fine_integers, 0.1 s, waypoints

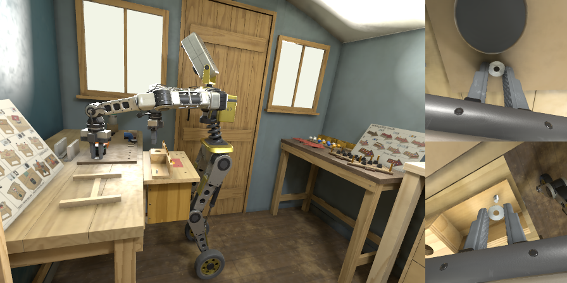R 358 133 950, 0 1 -100, -24 -97 0, 22. L 611 242 905, 0 0 -100, -97 25 0, 21. Base. Camera 414 1238 1251, -32 -91 -25, -95 30 10
35819,13262,94977,-31131,3824,73,2246,61081,24237,90503,19204,-24862,19,2109,0,0,0

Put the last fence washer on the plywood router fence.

35859,13225,95014,-31161,3969,77,0,61028,24331,91713,19061,-24943,130,0,6,-6,-9
